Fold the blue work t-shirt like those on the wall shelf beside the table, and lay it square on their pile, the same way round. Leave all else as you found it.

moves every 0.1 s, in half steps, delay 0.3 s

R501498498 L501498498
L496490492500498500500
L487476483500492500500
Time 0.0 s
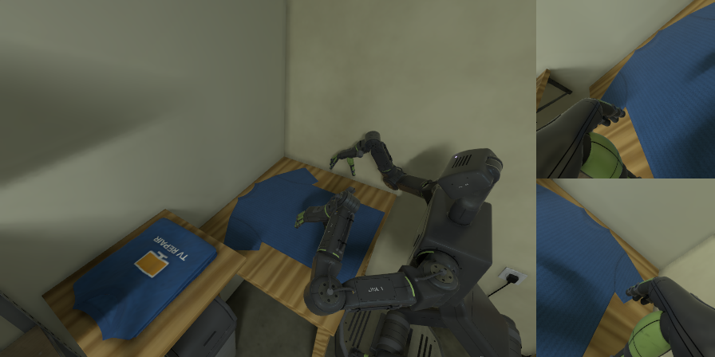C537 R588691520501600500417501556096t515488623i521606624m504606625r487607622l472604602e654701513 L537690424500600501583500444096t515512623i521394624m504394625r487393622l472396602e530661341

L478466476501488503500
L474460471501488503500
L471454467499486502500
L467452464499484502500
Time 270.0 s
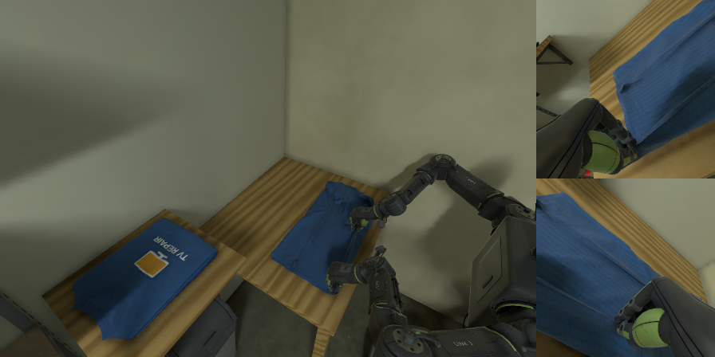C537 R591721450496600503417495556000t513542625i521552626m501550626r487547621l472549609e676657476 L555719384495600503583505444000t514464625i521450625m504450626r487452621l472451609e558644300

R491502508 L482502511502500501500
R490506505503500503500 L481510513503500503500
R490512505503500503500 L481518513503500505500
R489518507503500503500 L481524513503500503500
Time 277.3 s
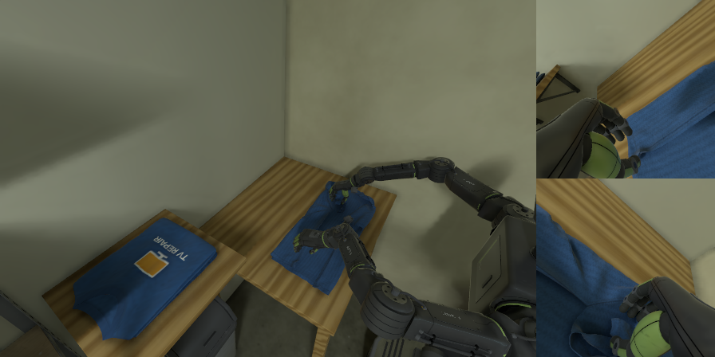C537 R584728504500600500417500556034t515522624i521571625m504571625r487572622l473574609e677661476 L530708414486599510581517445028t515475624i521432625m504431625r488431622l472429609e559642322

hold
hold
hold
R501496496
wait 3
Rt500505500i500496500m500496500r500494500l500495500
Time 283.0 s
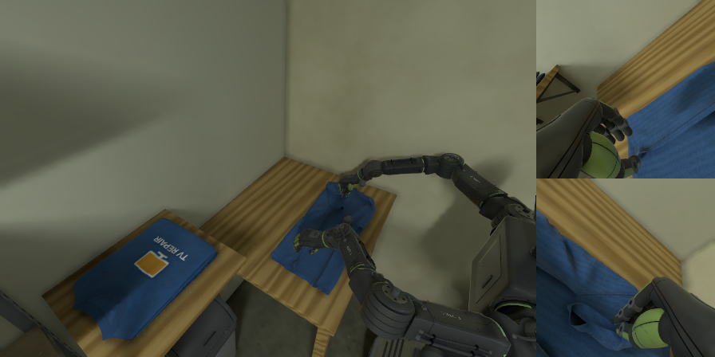C537 R591719505500600500417500556000t513541625i522550626m504553626r488547622l472549609e686657478 L530708414486599510581517445028t515475624i521432625m504431625r488431622l472429609e559642322

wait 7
R508498496501502498500
R514498496500502494500
R518496495499504489500
R520496496498504487500
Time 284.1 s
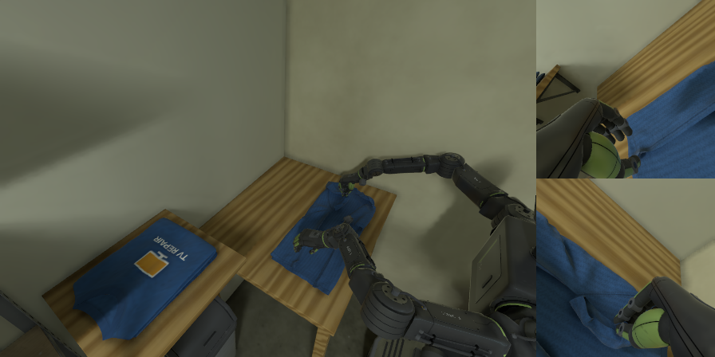C537 R592718505500600500417500556000t513541625i522550626m504553626r488547622l472549609e687657478 L530708414486599510581517445028t515475624i521432625m504431625r488431622l472429609e559642322

R521498494498504487500
R523498495500506485500
R523496495500506485500e492484498
R525498495499506485500
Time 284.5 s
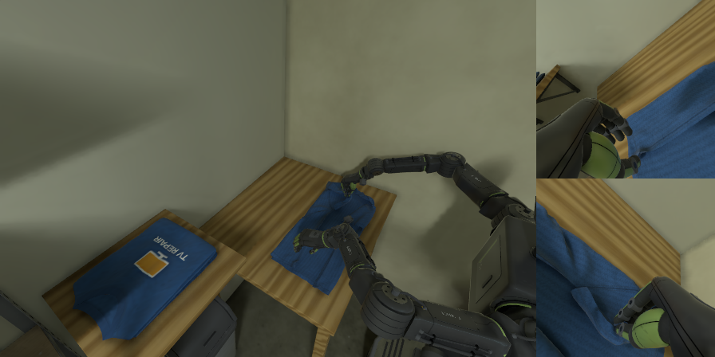C537 R596718505507600499419506558000t513541625i522550626m504553626r488547622l472549609e687656478 L530708414486598510581517445028t515475624i521432625m504431625r488431622l472429609e559642322

R525502495497506482500
R523508495497506482500
R521514494497506484500
R521520494497506484500
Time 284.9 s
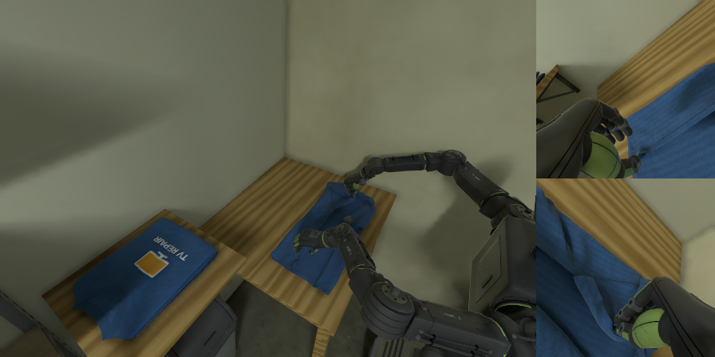C537 R601718504518598498423515562000t513541625i522550626m504553626r488547622l472549609e686653478 L530708414486599510581517445028t515475624i521432625m504431625r488431622l472429609e559642322

R521522494497504484500
R519524494498504487500
R514522494497504489500
R512518495499504491500
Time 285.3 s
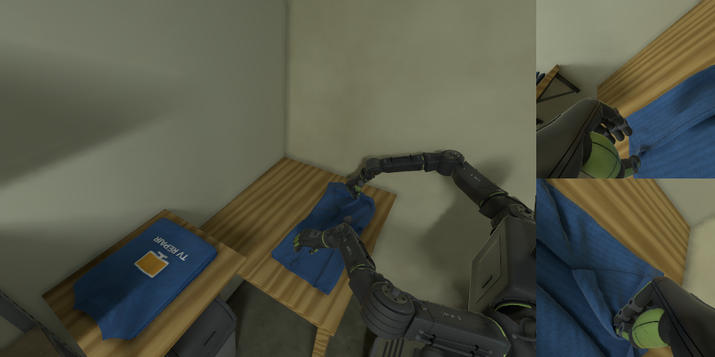C537 R606721503530595494428527565000t513541625i522550626m504553626r488547622l472549609e684653478 L530708414486599510581517445028t515475624i521432625m504431625r488431622l472429609e559642322

R508510496499502496500
hold
hold
hold
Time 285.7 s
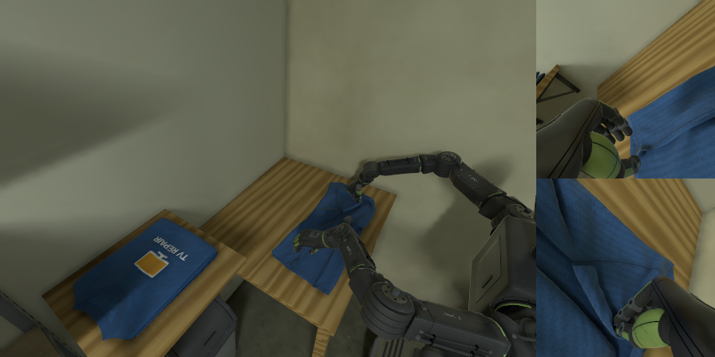C537 R610726502538592491433534566000t513541625i522550626m504553626r488547622l472549609e682655477 L530708414486599510581517445028t515475624i521432625m504431625r488431622l472429609e559642322

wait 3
L499500497t500501500i500498500m500499500r500499500l500498500
L490516499499500497500
L481532500496500492500
L476544503495500490500
L472548502494500492500
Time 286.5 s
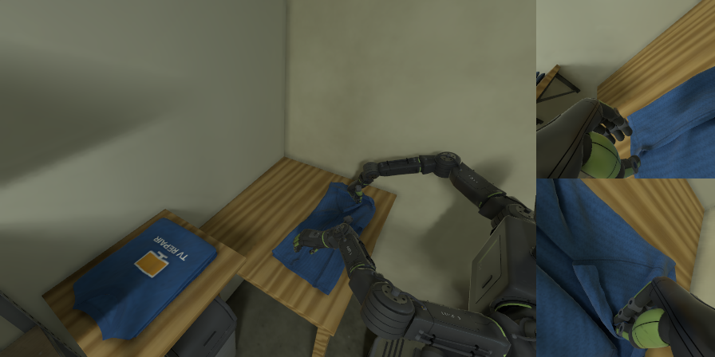C537 R610727502538592491433534566000t513541625i522550626m504553626r488547622l472549609e682655477 L530709414486598510581517445029t515475624i521432625m504431625r488431622l472429609e559642322

L470550501492500491500e502528528
L472548502495500490500e503526530
L481542500496500492500
L490534499
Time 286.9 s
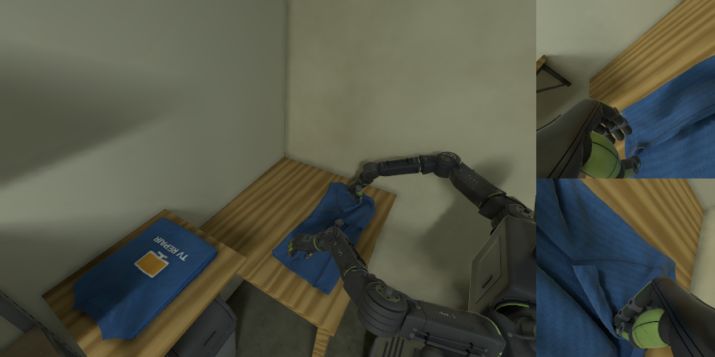C537 R610727502538592491433534566000t513541625i522550626m504553626r488547622l472549609e682655477 L525718415492599506582510444031t515476624i521430625m504430625r488430622l472427609e559648325

L496524499
L499518497500500500500
L501512498
L501508498
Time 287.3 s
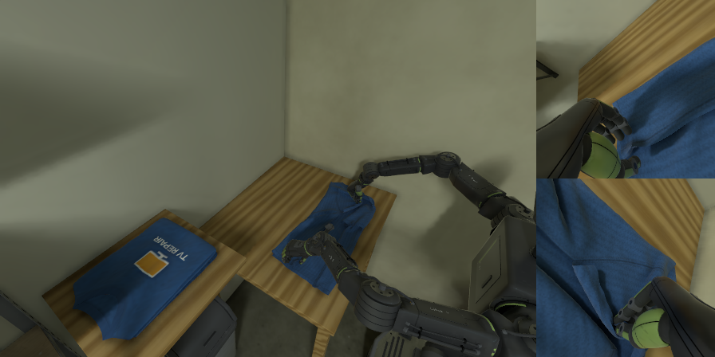C537 R610727502538592491433534566000t513541625i522550626m504553626r488547622l472549609e682655477 L520728415497600502583503444031t515476624i521430625m504430625r488430622l472427609e559653330

hold
hold
hold
hold
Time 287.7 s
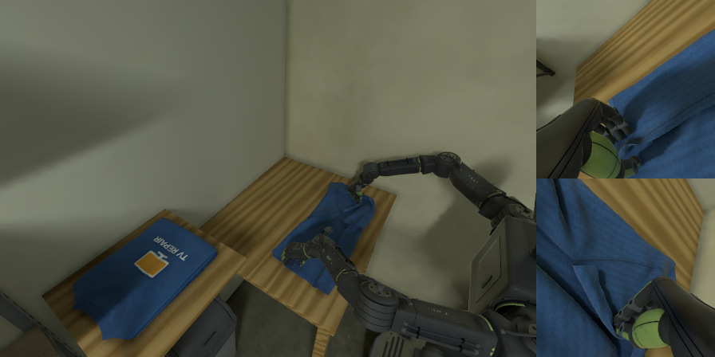C537 R610727502538592491433534566000t513541625i522550626m504553626r488547622l472549609e682655477 L520731415497600502583503444031t515476624i521430625m504430625r488430622l472427609e559655330

L501500498t500495500i500504500m500505500r500505500l500505500
L498500499
L497500501t500495500i500504500m500505500r500505500l500505500
Lt500496500i500504500m500505500r500506500l500505500
L498500499t500496500i500504500m500505500r500505500l500505500
L496500499t500496500i500504500m500505500r500506500l500505500
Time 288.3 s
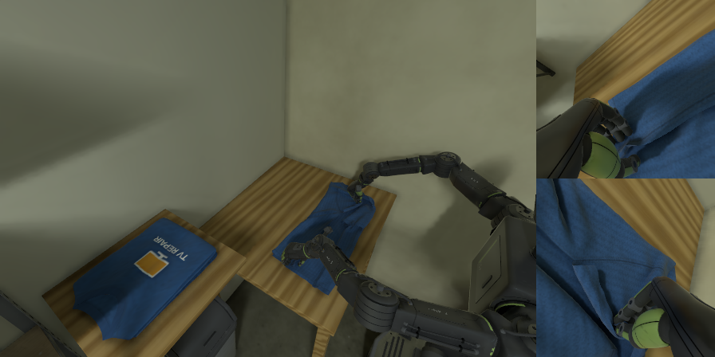C537 R610727502538592491433534566000t513541625i522550626m504553626r488547622l472549609e682655477 L519731415497600502583504444024t515473624i521433625m504434625r488434622l472431609e559656331

L496500499t500495500i500504500m500505500r500506500l501505500
L498500499t500495500i500504500m500505500r500506500l501505500
L498500499t500494500i500504500m500505500r500506500l500504500
L496502499t500494500i500505500m500506500r500506500l500504500
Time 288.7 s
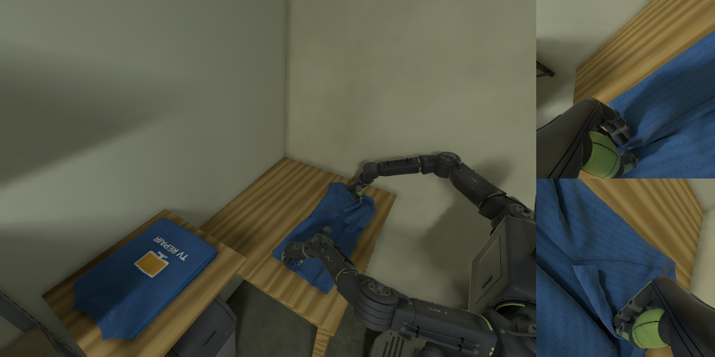C537 R610727502538592491433534566000t513541625i522550626m504553626r488547622l472549609e682655477 L519731416497600502583503444016t515469625i521437625m504439625r488440622l472437609e559656331

L496502501t500494500i500505500m500506500r500506500l500504500
Lt501493500i500505500m500506500r500506500l500504500
L499502497t501491499i500505500m500506499l500505500
Lt501496499i500506500m500506500l500505500
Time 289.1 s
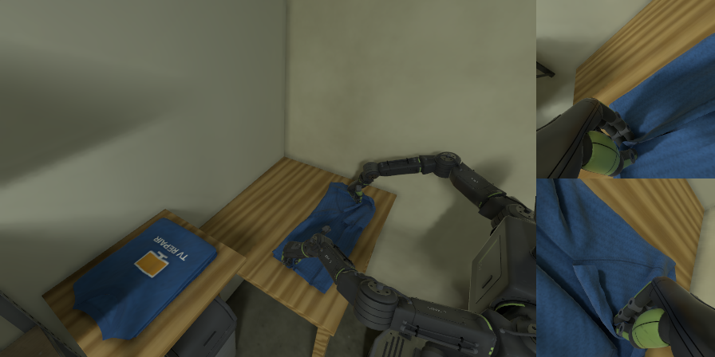C537 R610727502538592491433534566000t513541625i522550626m504553626r488547622l472549609e682655477 L518731417497600502583504444006t514464625i521442625m504444626r487447622l472442609e559656332

Li500507499m500505499l500505500
Li500508498
Lt501482494i499507497m501504497
Lt503470489i499512495m501506496
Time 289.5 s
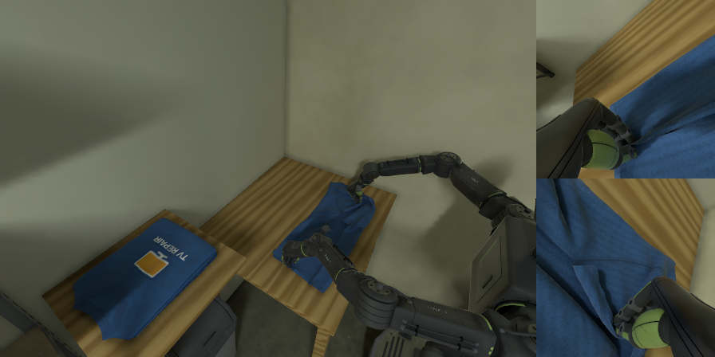C537 R610727502538592491433534566000t513541625i522550626m504553626r488547622l472549609e682655477 L518731417497600502583503444000t515463626i521446626m504450626r487453622l472448609e560657333

Lt504462483i498516492m501509495
hold
hold
hold
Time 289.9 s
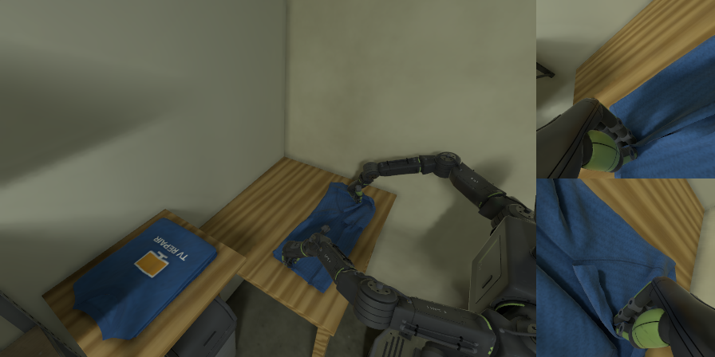C537 R610727502538592491433534566000t513541625i522550626m504553626r488547622l472549609e682655477 L518731417497600502583503444000t515462626i521448626m504451626r487453622l472451609e560657333

hold
R493480502501500503500 L499494497
R483462507502498507500 L496484499
R478452510503498509500 L494476498501500503500m503509495
R478452510503498509500 L494472500
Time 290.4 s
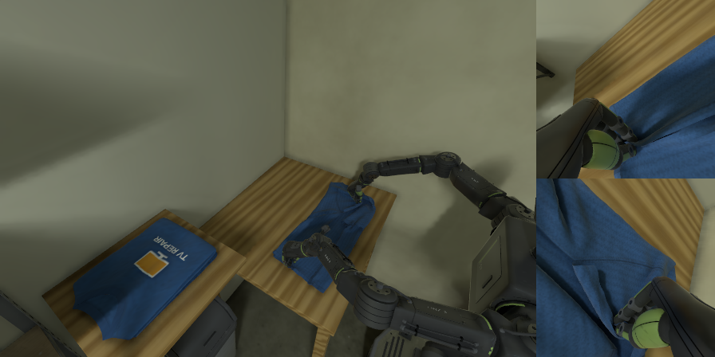C537 R610727502538592491433534566000t513541625i522550626m504553626r488547622l472549609e682655477 L518731417497600502583503444000t515460625i523448626m502452626r487453622l472451609e560657333

R475448511505498512500 L493470502501500503500
R471446512505496512500e491480495 L493470502501500503500
R470448514505496512500 L491472503
R470450515505498512500 L489472503502500501500
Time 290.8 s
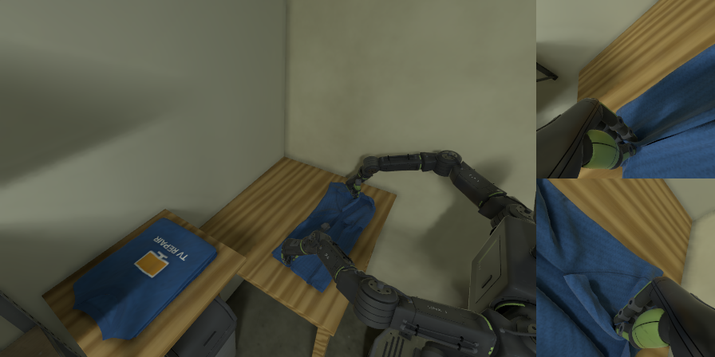C537 R606718505533594493430529566000t513541625i522550626m504553627r488547622l472549609e681653477 L516727417496600502583504444000t515458625i523448626m503451626r487453622l472451609e560655332

R482470509503498509500 L494482500
R494486500 L499492497502500501500
R501496498500500500500
hold
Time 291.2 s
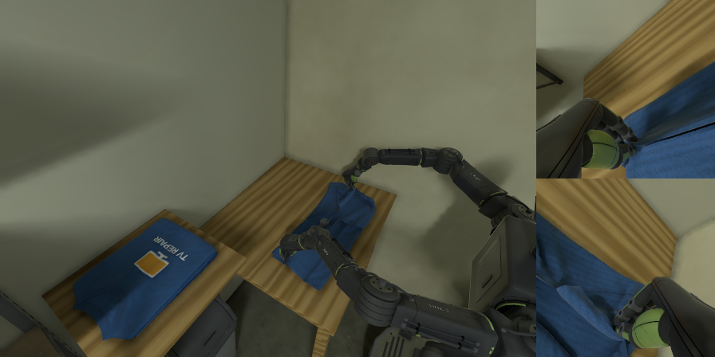C537 R599708509524597496427521565000t513541625i522550626m504553627r488547622l472549609e679649476 L514721419495600503583506444000t515458625i523448626m503451626r487453622l472451609e560653333

L501498498
hold
hold
hold
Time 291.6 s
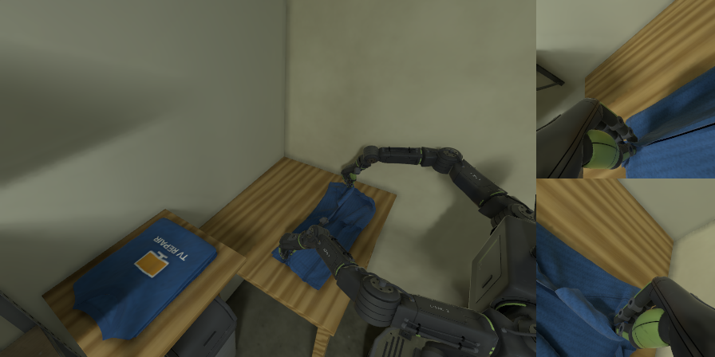C537 R598706509522597497426519565000t513541625i522550626m504553627r488547622l472549609e679649476 L514721419495600504583506444000t515458625i523448626m503451626r487453622l472451609e560653332

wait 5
L498506499
L496514501
L495518503e505508518
L497520503e505510518
L495520503500500500500
L495520503
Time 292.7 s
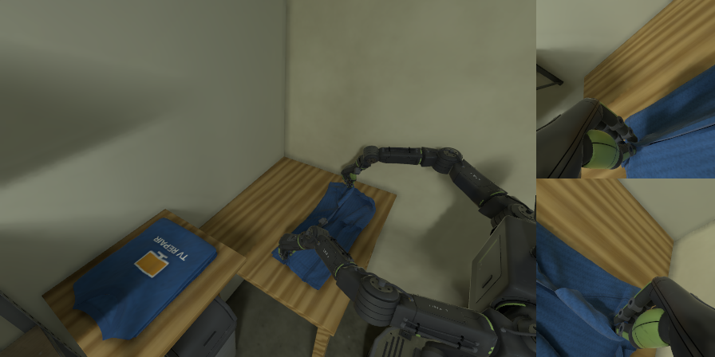C537 R598706509522597497426519565000t513541625i522550626m504553627r488547622l472549609e679649476 L513722419495600504583506444000t515458625i523448626m503451626r487453622l472451609e560654333

L494518504
L497516503500500500500
L498510499
hold
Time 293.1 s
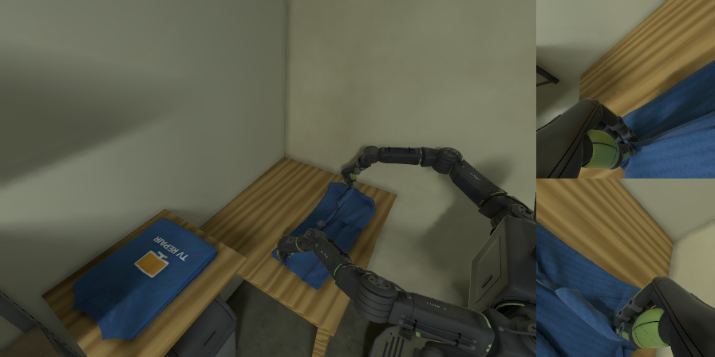C537 R598706509522597497426519565000t513541625i522550626m504553627r488547622l472549609e679649476 L512727421495600503583506444000t515458625i523448626m503451626r487453622l472451609e561657336

hold
hold
hold
hold
L501498496t503470485i496516492m501508495r500499500l500499500
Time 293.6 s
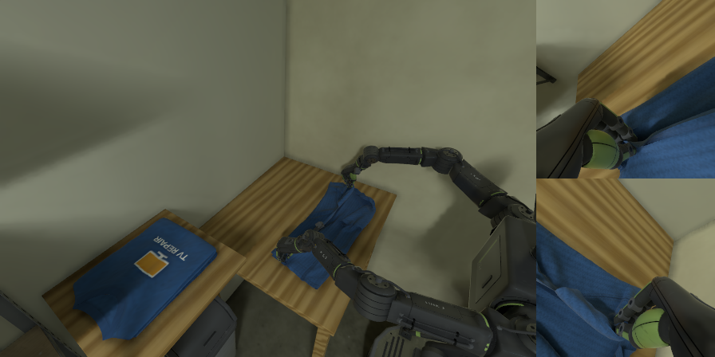C537 R598706509522597497426519565000t513541625i522550626m504553627r488547622l472549609e679649476 L511730421495600503582506444000t515458625i523448626m503451626r487453622l472451609e561659338

L501496496t502483492i497507496m501500497r499493500l499493501
Lt500505498i497492499m501492498r499485500l499487501
L501496498t499518500i498483501m500479502r499477501l500481501
L501496498t500521501i498485500m500482501r500484500l501486500
L501494498t500517501r501492499
Lt500506500i500497499r501498499l501495499
L501494496t500500499
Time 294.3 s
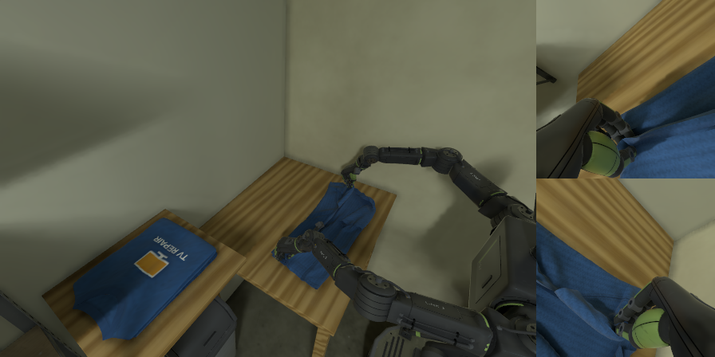C537 R598706509522597497426519565000t513541625i522550626m504553627r488547622l472549609e679649476 L511729421495600503583506444015t515467624i521436626m504437626r486435623l471435610e561658338

Lt500498500m500501500
L501494498m500501500
L500486500
L501478503
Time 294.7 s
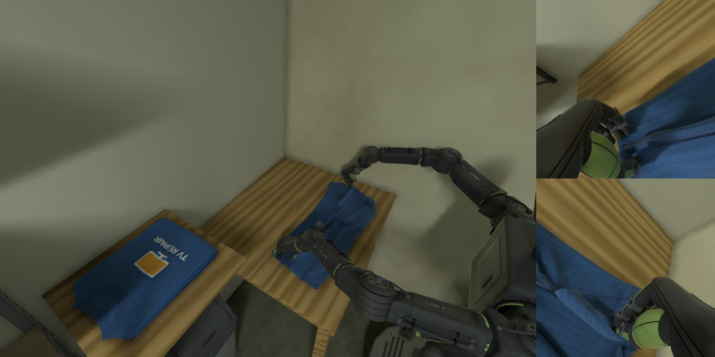C537 R598706509522597497426519565000t513541625i522550626m504553627r488547622l472549609e679649476 L511729421495600503583506444031t515477624i521430625m504430626r487431622l473429609e561658337

L501472503
L504470501
L504470499
L504474499
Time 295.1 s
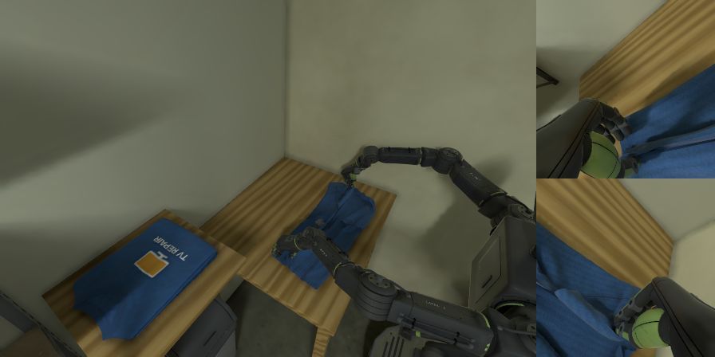C537 R598706509522597497426519565000t513541625i522550626m504553627r488547622l472549609e679649476 L511726422495600503583506444030t515476624i521430625m504431626r487431622l473428609e561657338

hold
L501496496
hold
hold
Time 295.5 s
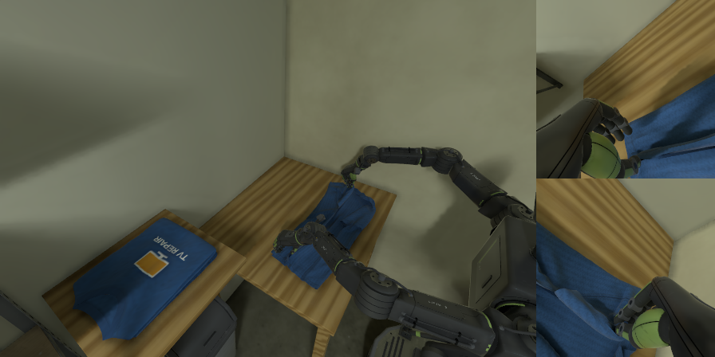C537 R598706509522597497426519565000t513541625i522550626m504553627r488547622l472549609e679649476 L512720423495600503583506444030t515475624i521430625m504431626r487431622l473428609e561654337

L501498498
hold
R503496497
R506496494 B502500500
R509498492 B505500500
R511498491 B507500500
R514500490 B509501500
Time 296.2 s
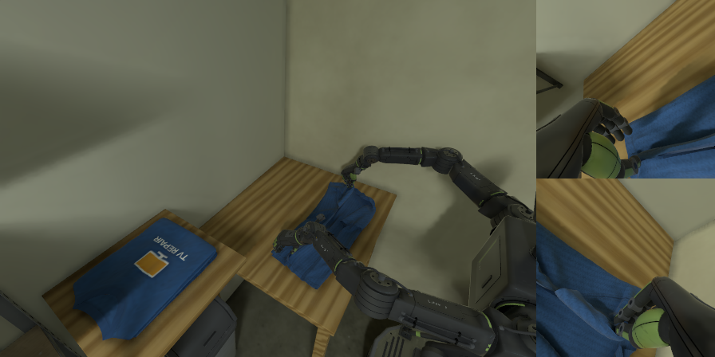C537 R598706509522597497426519565000t513541625i522550626m504553627r488547622l472549609e679649476 L512720423495600503583506444030t515475624i521430625m504431626r487431622l473428609e561654337

R519498487 B511501500
R522496484 B512501500
R525496483 B513501500
R526496483 B514501500
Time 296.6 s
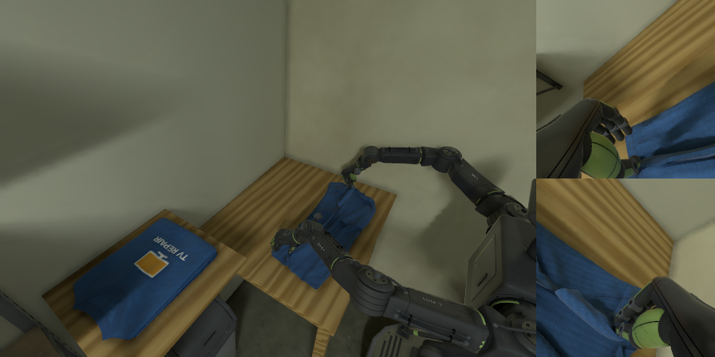C537 R598707509522597497426519565000t513541625i522550626m504553627r488547622l472549609e680649478 L509720425495600503583506444030t515475624i521430625m504431626r487431622l473428609e559654339

R526496483 B515500500
R526498483e525494502 B516500500
R526498483 B516501500
R525498481 B515501500
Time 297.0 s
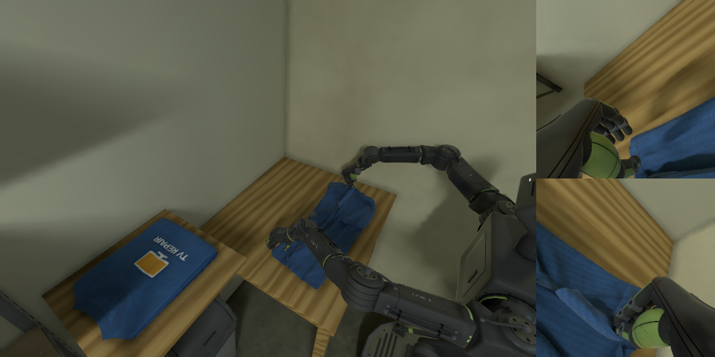C537 R598706509522597497426519565000t513541625i522550626m504553627r488547622l472549609e681649482 L504720427495600503583506444030t515475624i521430625m504431626r487431622l473428609e554654342

R525496481 B514501500
R524494485 B513501500
R521496486 B511501500
R517498487 B509500500
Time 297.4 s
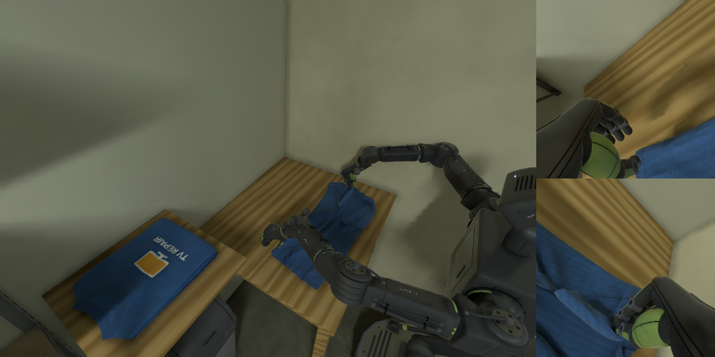C537 R598707509522597497426519565000t513541625i522550626m504553627r488547622l472549609e681649486 L498720431495600503583506444030t515475624i521430625m504431626r487431622l473428609e548654345

R514498490 B508500500
R511498491 B506500500
R506498494 B504501500
hold
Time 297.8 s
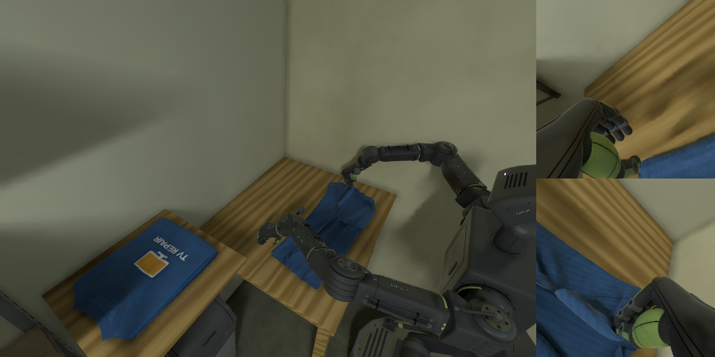C537 R598706509522597497426519565000t513541625i522550626m504553627r488547622l472549609e682649489 L494720434495600503583506444030t515475624i521430625m504431626r487431622l473428609e544654348

hold
hold
hold
R501498498
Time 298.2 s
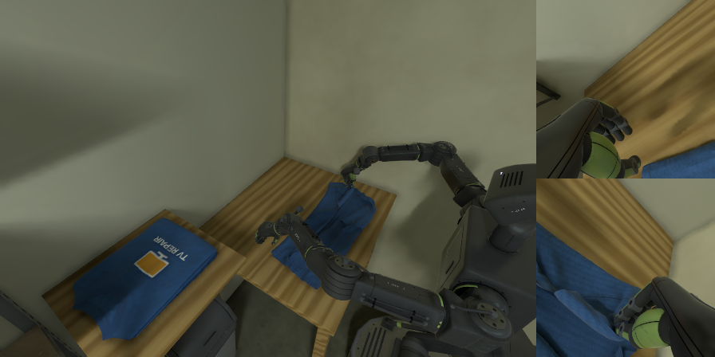C537 R597706509522597497426519565000t513541625i522550626m504553627r488547622l472549609e681649490 L492720434495600503583506444030t515475624i521430625m504431626r487431622l473428609e542654349

hold
hold
hold
L515512499497506495500
L528528498493510489500
